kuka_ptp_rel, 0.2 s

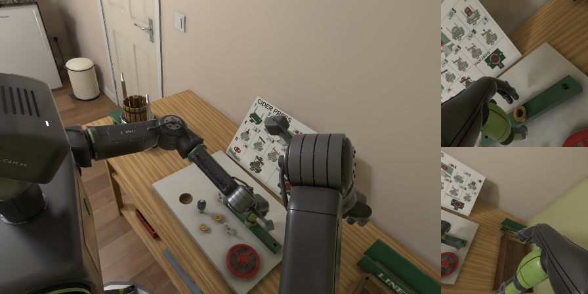R joints 126 45 -82 92 -90 97 -134, 487 -221 463, 0 0 -100, 100 0 0, 96, tips 15 -12 123, 21 106 124, 4 106 125, -13 107 122, -28 104 102. L joints 85 8 -102 76 50 -78 95, 582 4 64, -1 1 -100, -95 -30 0, 50, tips 15 -14 125, 24 -79 125, 6 -80 126, -10 -40 66, -21 -39 60. Torso joints 400. Base. Camera 172 -366 856, 39 63 -67, 90 -42 12

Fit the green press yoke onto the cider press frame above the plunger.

L: PTP_REL {A1 -1.86, A2 -0.47, A3 -0.59, A4 -1.42, A5 -1.53, A6 1.32, A7 0.39}
L: GRIP(49.9)
